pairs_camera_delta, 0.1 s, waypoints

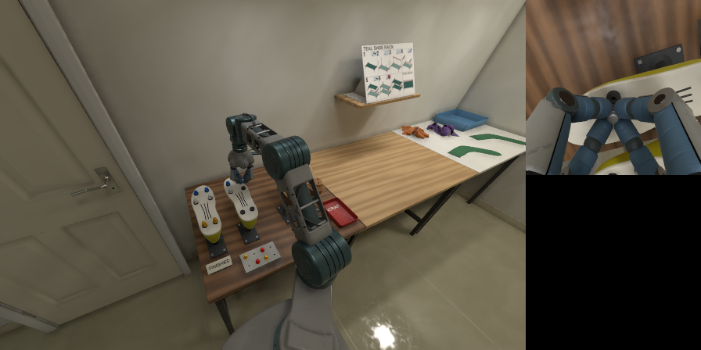R -91 19 857, 0 77 64, -62 50 -60, 11, tips 0 -16 155, 15 0 155, 0 15 155, -15 0 155. Base. Camera 794, 0 -77 -64

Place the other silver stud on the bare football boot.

position x=+0 y=+8 z=+7 rotation rx=+0.4 ry=+0.3 rz=+0.3 grip=-11 thumb thumb_x=+0 thumb_y=+6 thumb_z=-3 index index_x=-10 index_y=+0 index_z=-6 middle middle_x=+0 middle_y=-10 middle_z=-6 ring ring_x=+10 ring_y=+0 ring_z=-6 | base forward=+0 left=+0 turn_left=+0.0
